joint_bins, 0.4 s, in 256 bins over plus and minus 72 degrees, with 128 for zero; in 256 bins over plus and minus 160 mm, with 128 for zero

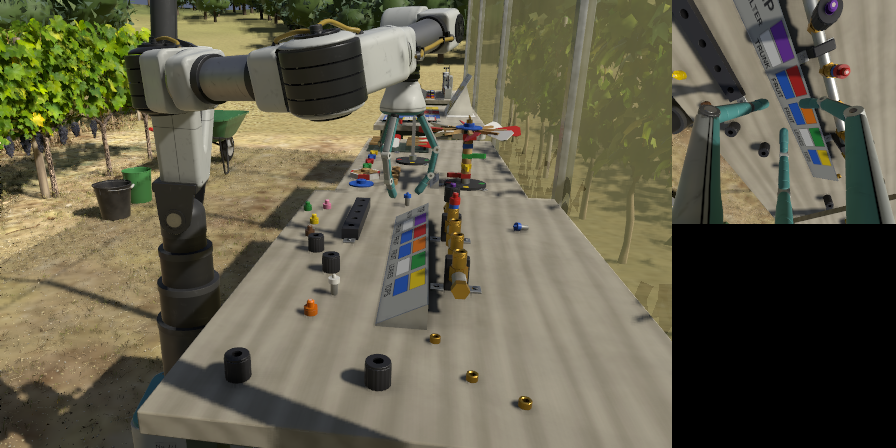R joints 98 48 -82 108 -86 100 -57, 475 -152 127, 1 0 -100, 45 -89 1, 53, tips 0 -33 200, 28 16 200, -28 16 200. Torso joints 301. Base. Camera 328 -1156 387, 2 95 -31, 100 -2 0

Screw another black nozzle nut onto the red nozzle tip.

122 137 125 157 125 121 122 76 128 128 128 128 128 128 128 128 128 128 128 128 128
